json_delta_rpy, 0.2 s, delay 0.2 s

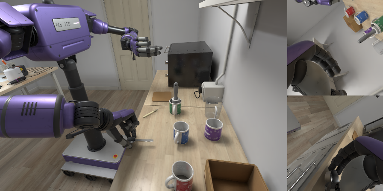R 640 -452 911, 36 6 -93, -14 99 1, 37, tips 26 49 218, 42 112 219, 11 115 219, -17 72 100, -38 72 91. L 736 100 1260, 100 0 -1, 0 100 0, 60, tips 26 -39 218, 41 -125 219, 11 -125 219, -17 -70 116, -37 -68 104. Camera 891 -961 1482, -24 84 -48, 97 22 -10

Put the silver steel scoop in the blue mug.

{"right": {"position": {"x": -34.3, "y": 0.0, "z": 21.9}, "rotation": {"roll": 1.6, "pitch": 1.8, "yaw": -2.3}, "grip": 0.14, "thumb": {"thumb_x": 0.3, "thumb_y": 1.3, "thumb_z": -0.4}, "ring": {"ring_x": -0.4, "ring_y": 1.2, "ring_z": -0.4}}, "left": {"grip": 0.35}}
